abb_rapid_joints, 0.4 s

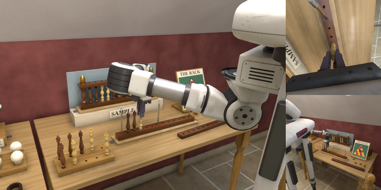R joints -32 101 100 102 82 78 45, 725 -157 122, 1 0 -100, -92 39 -1, 16. Torso joints 633. Base. Camera 81 684 635, 56 -74 -36, -79 -61 3
MoveAbsJ [-32.0,100.7,99.9,102.0,81.7,78.0,44.8], vmax, fine, tool0;
g_MoveTo 16.1;
Set_torso [632.6];
Set_base [0.0,0.0,0.0];

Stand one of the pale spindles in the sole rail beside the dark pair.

MoveAbsJ [-31.9,100.6,100.1,102.0,81.9,77.9,44.6], vmax, fine, tool0;
g_MoveTo 40.1;
Set_base [0.0,0.1,0.0];
